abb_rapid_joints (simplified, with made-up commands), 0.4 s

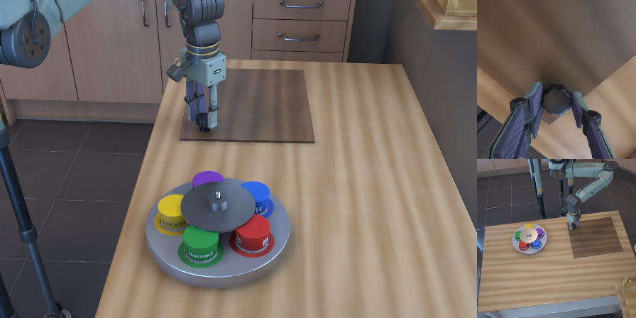R joints -62 98 84 131 -100 -89 -103, 585 -26 44, 0 0 -100, 56 -83 0, 37. Torso joints 619. Camera 478 -1016 659, 15 79 -59, 98 -17 1
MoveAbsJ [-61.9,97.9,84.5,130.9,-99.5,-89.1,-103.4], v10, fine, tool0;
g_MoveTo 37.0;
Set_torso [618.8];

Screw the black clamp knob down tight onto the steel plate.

MoveAbsJ [-61.7,98.3,83.8,130.7,-100.2,-89.4,-104.1], v10, fine, tool0;
g_MoveTo 27.4;
